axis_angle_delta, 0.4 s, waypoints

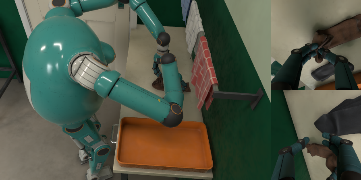R 466 -212 868, 32 -10 -94, -81 49 -32, 34, tips 0 -26 145, 12 25 147, -12 25 147. L 467 -40 853, 3 -5 -100, 50 -86 6, 0, tips 0 14 145, 12 -2 147, -12 -3 146. Base. Camera -131 -856 1760, 33 61 -72, 90 -44 4

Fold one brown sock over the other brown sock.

right position: 0.0 0.0 0.0; gripper: 3.4; thumb: 0.0 0.0 0.0; index: 0.0 0.0 0.0; middle: 0.0 0.0 0.0
left position: 1.4 -1.7 -0.6; rotation: 0.22 0.18 0.96 11.9; thumb: 0.0 -2.2 -1.1; index: 0.0 1.7 -0.9; middle: 0.0 1.6 -0.9
base: 0.0 0.0 0.0
